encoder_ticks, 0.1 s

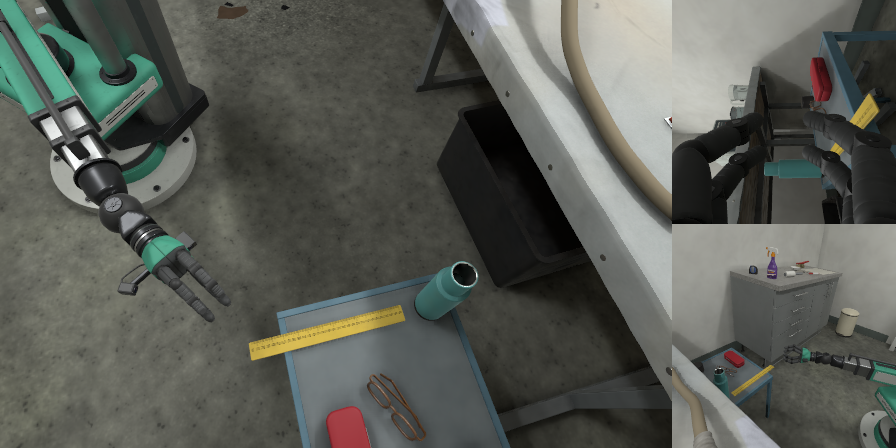R joints -68 52 52 90 -11 90, 317 783 554, 19 98 0, 0 0 -100, 36, tips 18 -26 146, 18 26 147, -18 26 147, -18 -26 147. Torso joints 224. Camera 368 1009 1200, -40 -17 -90, -50 86 6
1274,52,52,3075,1925,3067,36,18,-26,146,18,26,147,-18,26,147,-18,-26,147,224

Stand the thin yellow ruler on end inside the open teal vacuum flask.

1274,52,52,3069,1925,3074,36,18,-27,147,18,26,147,-18,26,147,-18,-26,147,223
